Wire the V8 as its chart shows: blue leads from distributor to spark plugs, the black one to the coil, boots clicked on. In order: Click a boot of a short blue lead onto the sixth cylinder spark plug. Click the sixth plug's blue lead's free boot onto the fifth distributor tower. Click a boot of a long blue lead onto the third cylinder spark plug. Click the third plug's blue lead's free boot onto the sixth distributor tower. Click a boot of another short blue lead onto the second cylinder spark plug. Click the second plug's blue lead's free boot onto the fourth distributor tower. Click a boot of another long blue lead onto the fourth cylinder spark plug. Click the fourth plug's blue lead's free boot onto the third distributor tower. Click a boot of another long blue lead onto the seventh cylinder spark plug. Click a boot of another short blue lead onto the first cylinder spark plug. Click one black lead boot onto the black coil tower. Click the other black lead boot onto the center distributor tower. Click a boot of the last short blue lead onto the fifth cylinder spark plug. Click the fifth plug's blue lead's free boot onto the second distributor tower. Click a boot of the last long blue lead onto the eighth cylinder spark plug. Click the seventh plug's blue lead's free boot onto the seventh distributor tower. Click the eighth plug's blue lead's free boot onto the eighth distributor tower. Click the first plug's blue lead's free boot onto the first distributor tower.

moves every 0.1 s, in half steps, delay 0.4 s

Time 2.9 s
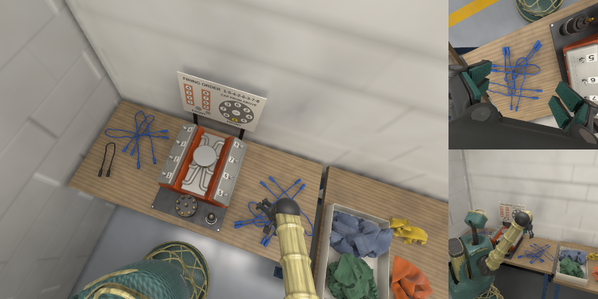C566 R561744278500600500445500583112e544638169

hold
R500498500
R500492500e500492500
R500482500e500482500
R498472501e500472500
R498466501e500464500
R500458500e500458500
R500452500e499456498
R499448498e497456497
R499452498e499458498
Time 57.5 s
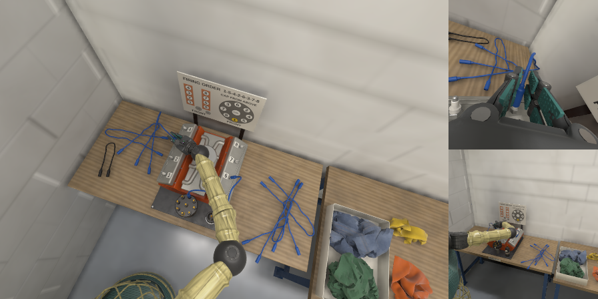C566 R444773386432545558557483580015e516713242

hold
R496492501
hold
R499498498
hold
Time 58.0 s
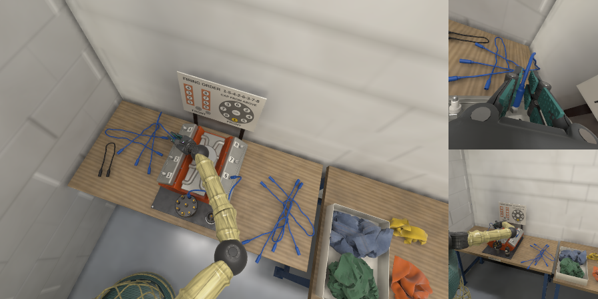C566 R444773386433546558557483580015e516711242

R499498498500500500500
hold
hold
hold
hold
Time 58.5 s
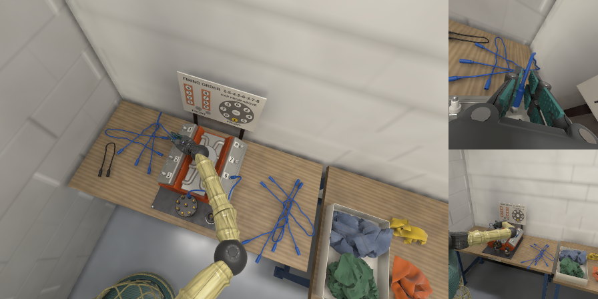C566 R444773386433546558557483580015e516711242

hold
R499498498500500500510
R499498498500500500508
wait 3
R505486493
R515462480502498499500
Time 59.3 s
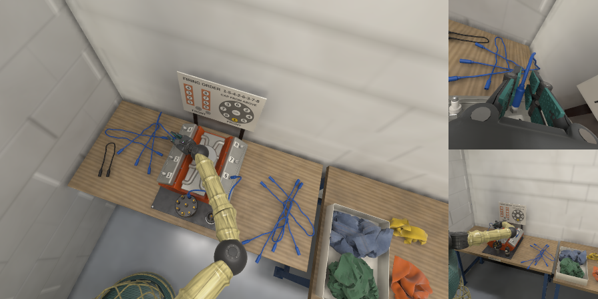C566 R444773386433546558557483580024e516711242

R523448471500500500500
R525450467494504499500
R516460469487506497500
R506466472482506497500
R492472471475506495500
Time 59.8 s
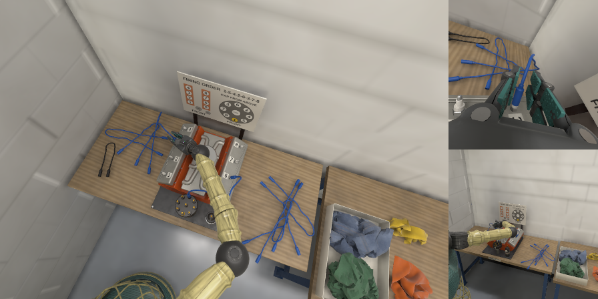C566 R446770385433546558557483580024e519709240

R482476468469508494500
R472482466467508494500
R461488465462506492500
R448498467458506490500
R439508469456508484500
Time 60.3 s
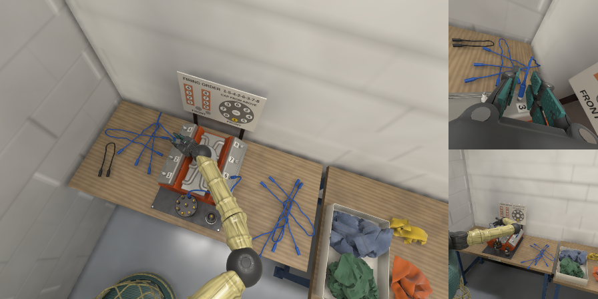C566 R449759376437555554561492579024e526694236

R429520473455510480500
R423528478457514476500
R421540482461518475500
R422548486466522474500
R426554491471526474500
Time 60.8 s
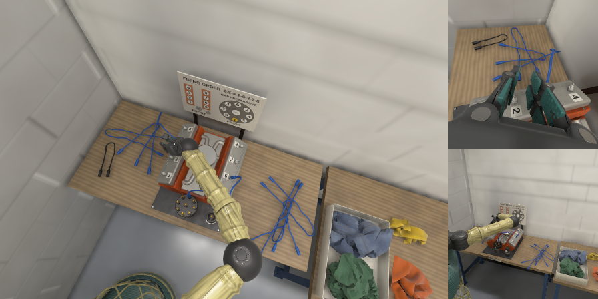C566 R438758367446576536567514573024e521678244

R431556494477530475500
R437560495481534477500e397478557
R442562495485536479500
R448564496488536479500
R453568496489536480500
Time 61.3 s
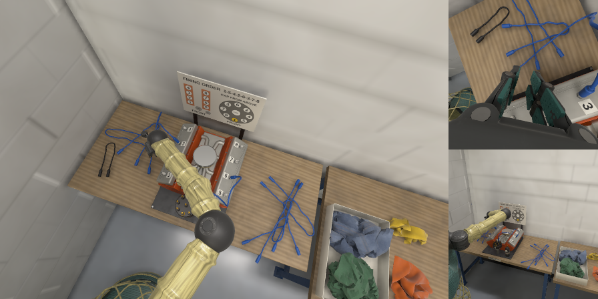C566 R419769363469594515583519553024e499667263

R465570498489532483500
R475572497487526484500
R486564499491518489500
R494558499496510495500
R500538500
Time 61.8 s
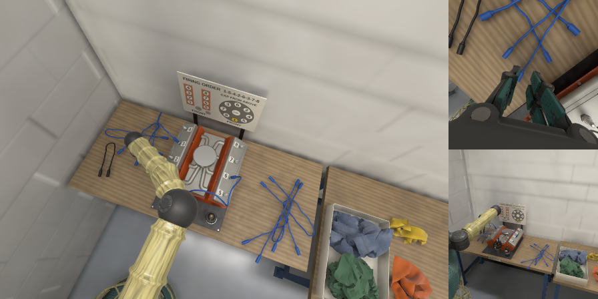C566 R404787362492599507598507520024e472666277

R500516497500500500500
hold
hold
R500500500500500500506
R506518501
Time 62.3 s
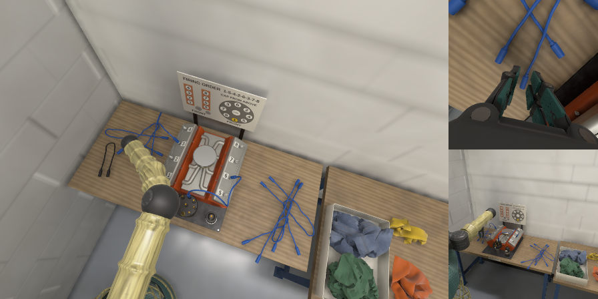C566 R401803362500600500600500505024e459677281

R510538500
R512552498
R512556498
R509550498
R502540499
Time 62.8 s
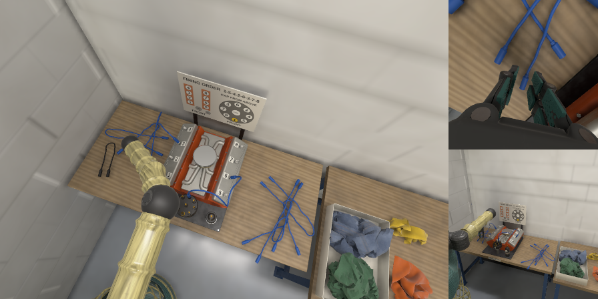C566 R401806362500600500600500506030e459680282

R500526500
R499516498
R500508500
R500504500
R500502500
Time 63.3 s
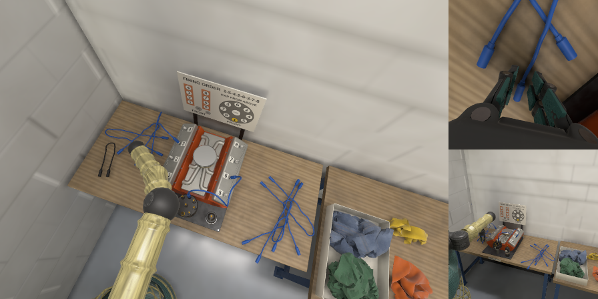C566 R403818362500600500600500505030e457688282

hold
hold
R500500500500500500490
R500500500500500500490
R500500500500500500471
hold
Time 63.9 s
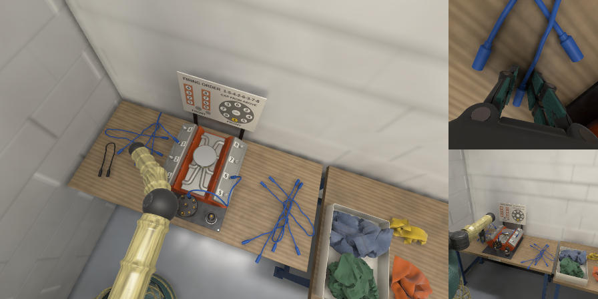C566 R403821362500600500600500505030e456690282

hold
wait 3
R499472498
R499444498503500500500
R502426499513500500500
R502424490524498498500
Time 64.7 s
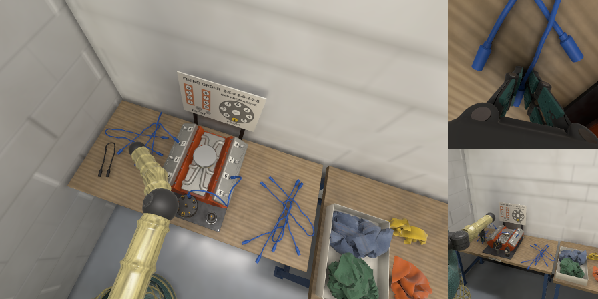C566 R404821362500600500600500506015e456690282

R509420480532494498500
R515420467533490499500
R519428459531488500500
R519438456530486502500
R519452456526488500500
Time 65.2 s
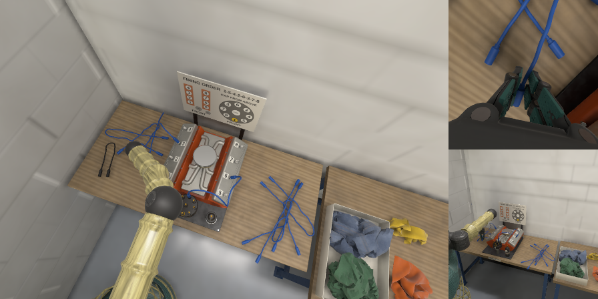C566 R404805360501599513600498506015e465669279

R520458458523492500500
R521462460521494501500
R523462458523494502500
R528460455527496501500
R531456449531500500500
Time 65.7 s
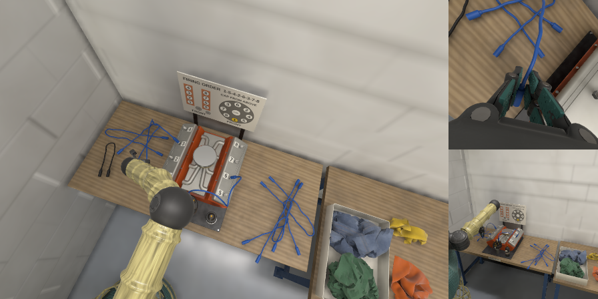C566 R409788349498591540598495517015e477648271

R537450441535504502500
R542446438539508504500
R551446433542512504500
R556446429545516502500
R560448428547520504500
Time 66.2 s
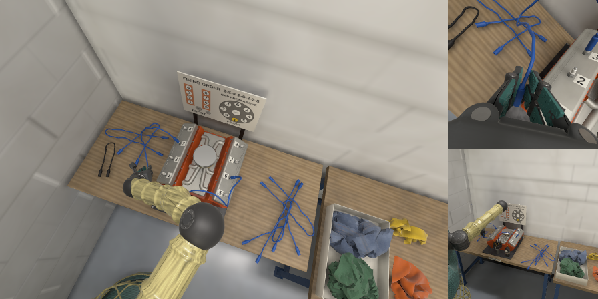C566 R416778338496581559598492518015e495649261

R566452429548524505500
R573458428548526502500
R577464427548526502500
R581476435545528502500
R584492445543528499500
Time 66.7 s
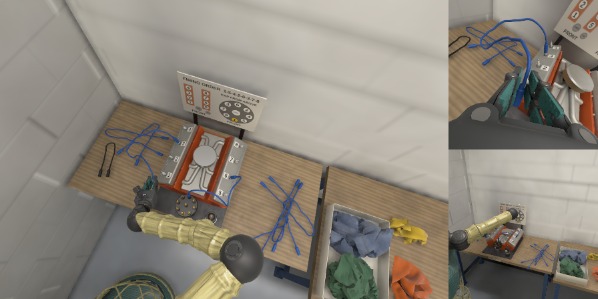C566 R431762317504549587600492501015e525665238

R578510473534524498500
R565524501526518497500
R544532529515510496500
R524532540
R510518528500502500500
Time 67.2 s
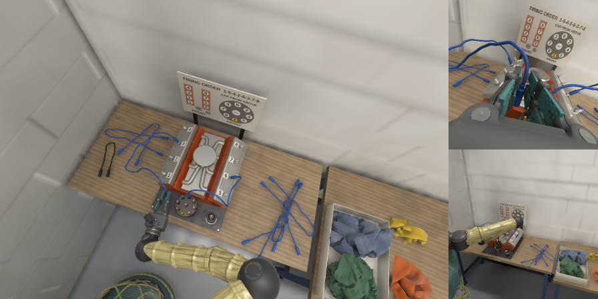C566 R450754301522515596597498478015e533676228

hold
R499500498
R499500498
hold
hold
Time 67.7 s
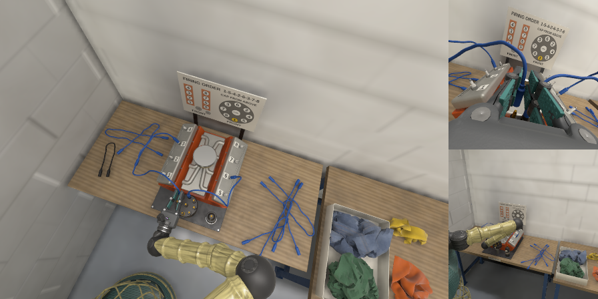C566 R460761306530502595595500470015e532681230

hold
R498500501
hold
hold
hold
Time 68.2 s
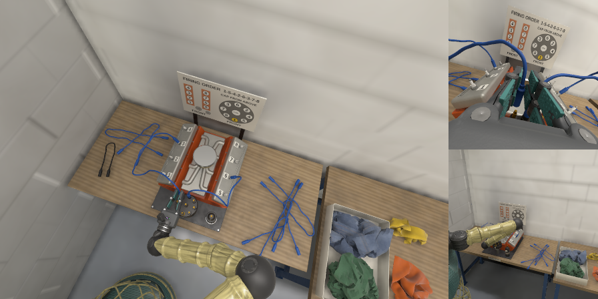C566 R460761306530503595595500470015e532681230

R499498498
hold
hold
hold
hold
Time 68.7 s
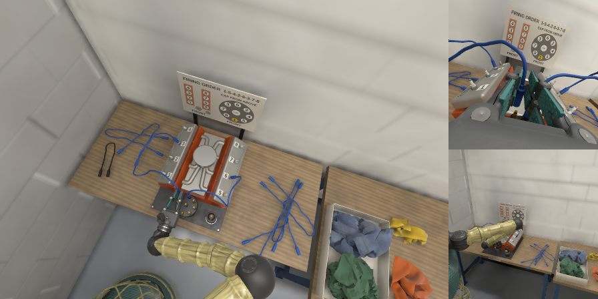C566 R460761307530503595595500470015e531681230

hold
hold
hold
R499500498
R500504497503500500500
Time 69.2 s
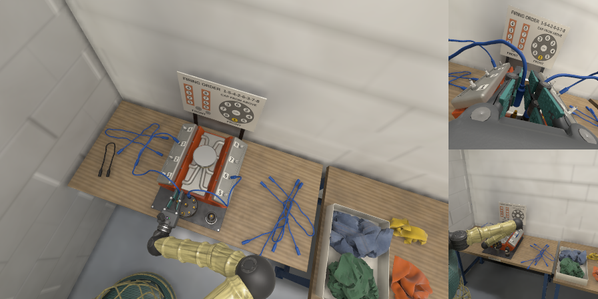C566 R460761306530503595595500470015e531681230

R502508496
R502510496
R502510496
R502510496503500500500
R502510499
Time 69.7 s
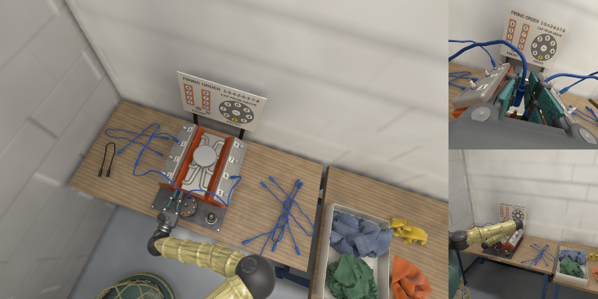C566 R460762306530502595595500470015e531681231

R500510500
R497510500
R497510500
R499510498
R499510498
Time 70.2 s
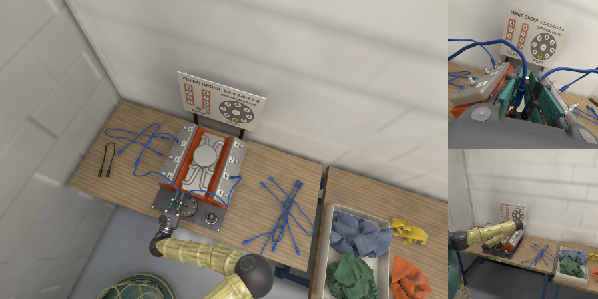C566 R461765306530500595595501470015e530683232

R500510500
R498512501
R497514500
R497514500
R499514498498500501500
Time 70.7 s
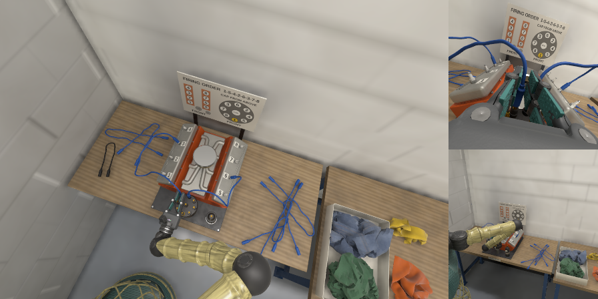C566 R461768305530500595595501470015e529685233

R499516498
R499520498
hold
R499512498
hold
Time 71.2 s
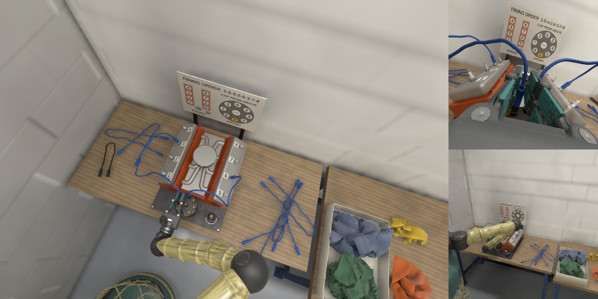C566 R461770306531499595595501469015e528686235

hold
R499504498
R499496498
R499494498
hold
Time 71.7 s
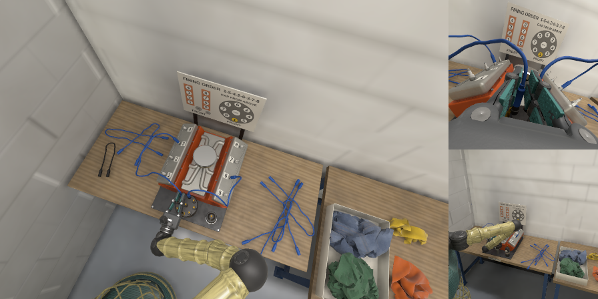C566 R461771306531499595595501469015e528686235

hold
R499498498
hold
hold
hold
hold
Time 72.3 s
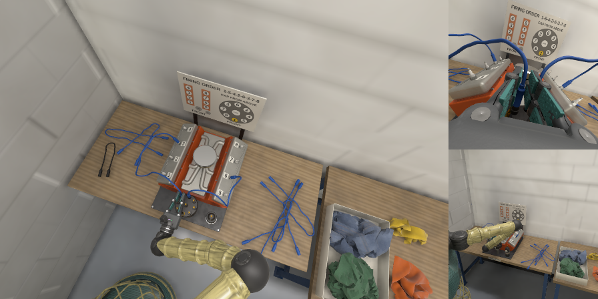C566 R461771306530501595595501470015e529686234

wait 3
R499498498500500500510
R499498498500500500509
hold
hold
R498500494
R489494470
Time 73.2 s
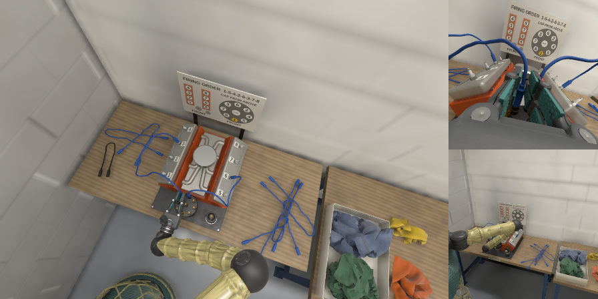C566 R461770306530501595595501470022e529686234

R482488445
R476486429
R468492428494498502500
R446510446482494509500
R421528469471488515500
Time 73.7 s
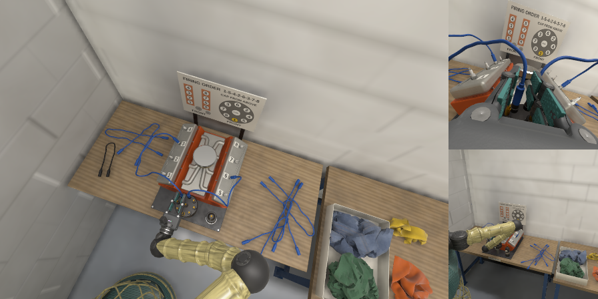C566 R460770303530501595595501470024e529686234

R404542496467482519500
R395548516465480520500
R392550528464480519500
R392550536464482519500
R395550541464484519500
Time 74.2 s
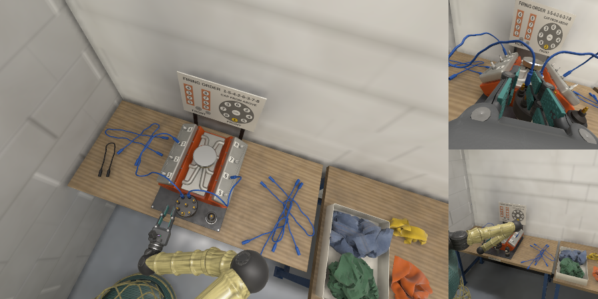C566 R445772288523518596597505476024e526688237

R396548543463486517500
R397546545461488516500
R398544549463490515500
R399542550464492513500
R398538552465496510500
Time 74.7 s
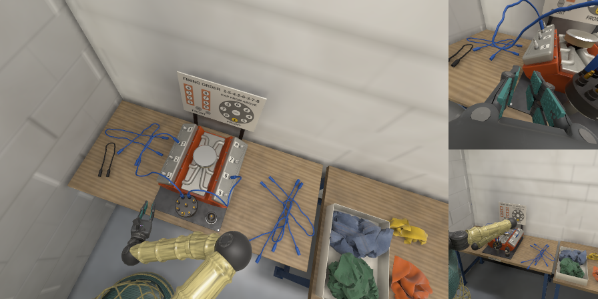C566 R420785296505547588598516486024e515688249

R398534552467498506500
R399532553468502505500
R402528554471506503500e392488554
R401522552476508499500
R401516552478512495500
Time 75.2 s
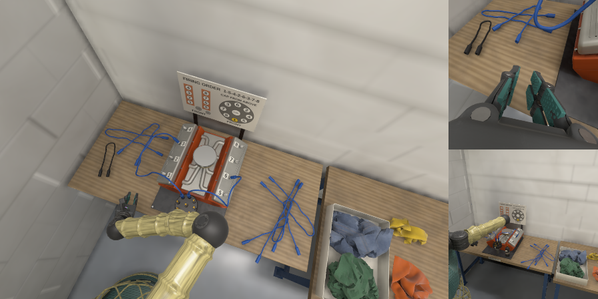C566 R392797309492573568596524487024e496686265

R404512550480516491500
R408502546481520489500
R417490541484520490500
R434478533486518489500
R448466524485514491500
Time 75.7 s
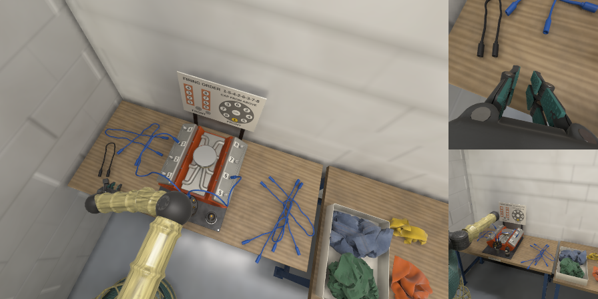C566 R366805324495587548595519475024e465684280

R466458515487510497500
R482458509492506499500
R494474502494502499500
hold
hold
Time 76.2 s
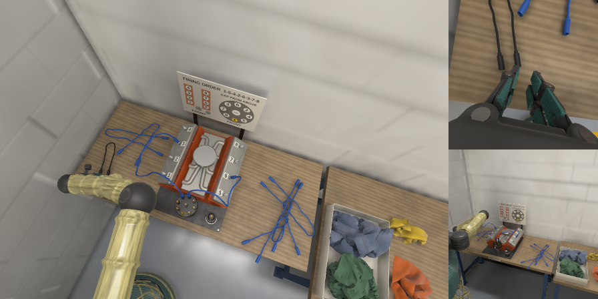C566 R345802334511594533590505457024e438684285

hold
hold
R502500499
R503500500
hold
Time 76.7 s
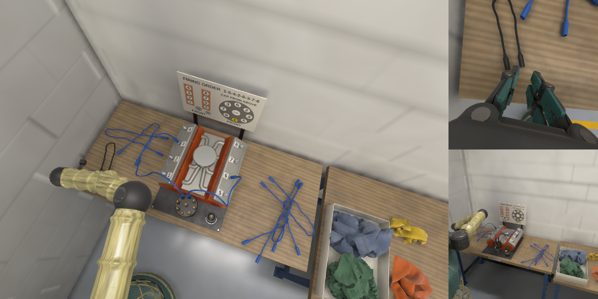C566 R343796335512595528589502455024e436681286

hold
hold
B504500497
B514500490
R501502502 B526500481
B537499472
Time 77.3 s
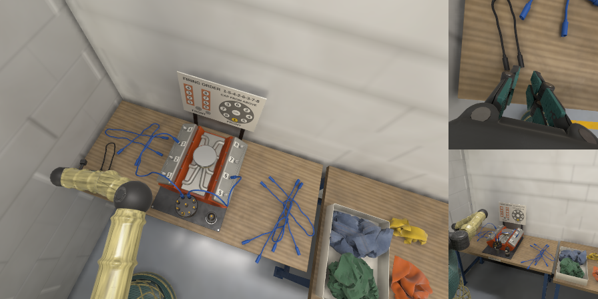C566 R343796335512595528589502455024e436681286

R504504505 B545499466
B549498464
B549498463
B545499468
B537499475
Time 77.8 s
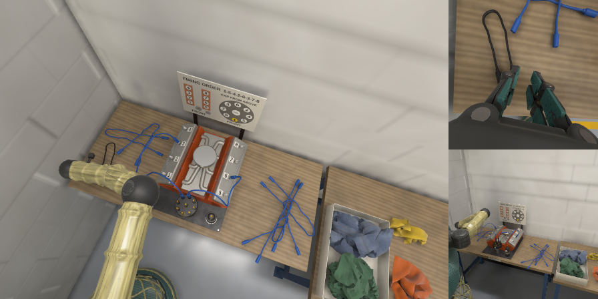C566 R353796347513595528586502450024e443681292

B525499481
R496496495 B512500492
hold
hold
hold
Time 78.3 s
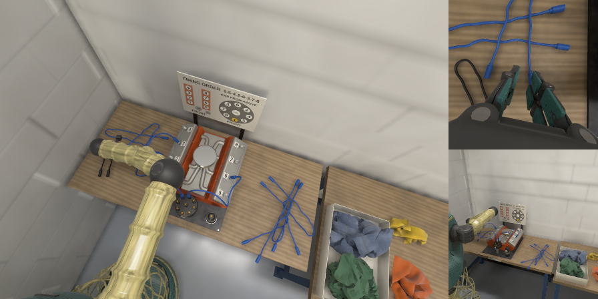C566 R381797373517595525579502439024e464681307

hold
hold
hold
hold
hold
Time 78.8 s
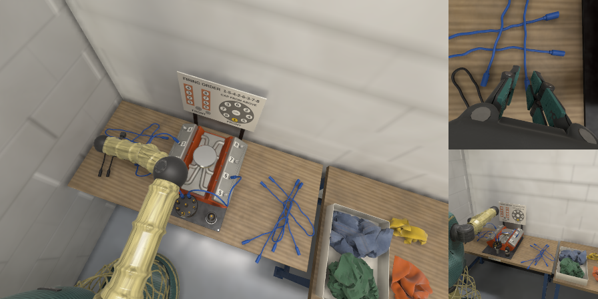C566 R382796374517595526579502439024e464681308

hold
R497478503498500501500
R488458504494502502500
R473452517488504504500
R456464528484504505500
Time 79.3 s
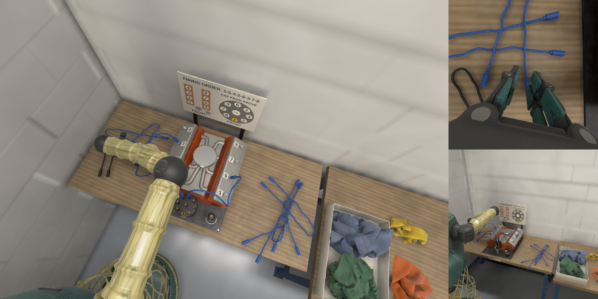C566 R382796374517595526579502439024e464681308

R441478542485502507500
R434494548485502510500
R435514547484502513500
R441534542484502515500
R458550531486502514500
